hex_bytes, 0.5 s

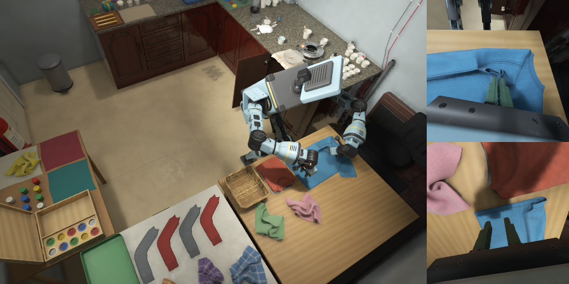R 598 1486 793, 13 99 8, -52 0 85, 28. L 830 1542 1005, -11 81 58, 98 0 20, 4. Base. Camera 2361, 2 83 56, 100 -3 0

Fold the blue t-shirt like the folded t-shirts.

800800800800800800BFB73882B85D762AA88C9F70800800800
